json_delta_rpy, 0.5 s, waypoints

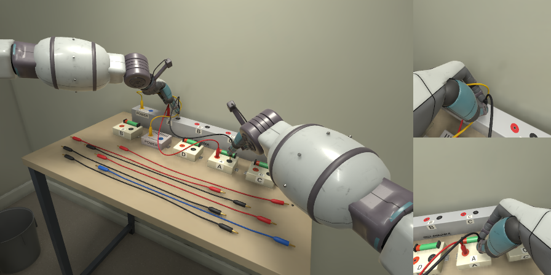R 919 -173 89, 23 55 -81, 93 -37 1, 0, tips 19 47 153, 24 74 155, 9 56 78. L 1038 118 123, 36 -49 -80, -76 -64 5, 0, tips 21 -46 153, 24 -72 154, 9 -56 78. Base. Camera 260 -314 483, 82 30 -48, 40 -91 11

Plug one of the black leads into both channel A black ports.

{"right": {"position": {"x": 0.8, "y": 1.3, "z": -8.0}, "thumb": {"thumb_x": 1.8, "thumb_y": 7.9, "thumb_z": -2.1}, "index": {"index_x": 1.6, "index_y": -7.2, "index_z": -2.0}, "middle": {"middle_x": 0.0, "middle_y": 0.0, "middle_z": -0.1}}, "left": {"position": {"x": -0.5, "y": 0.6, "z": -8.1}, "rotation": {"roll": 0.0, "pitch": 0.5, "yaw": 0.0}, "thumb": {"thumb_x": 1.6, "thumb_y": -5.8, "thumb_z": -1.6}, "index": {"index_x": 1.0, "index_y": 5.7, "index_z": -1.9}, "middle": {"middle_x": 0.0, "middle_y": 0.8, "middle_z": 0.6}}, "base": {"forward": -0.1, "left": -0.1, "turn_left": 0.0}}
